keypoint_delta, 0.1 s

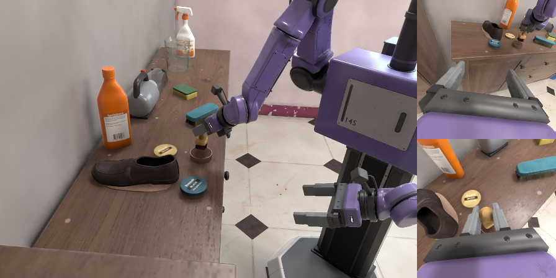R -9 554 926, -58 64 50, 65 0 76, 29. L 242 538 573, -84 37 39, 42 0 91, 94. Camera 665, 2 54 84, 100 -3 0

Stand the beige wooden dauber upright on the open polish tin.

R500513500519500522481501478 L500500500500500500500500500
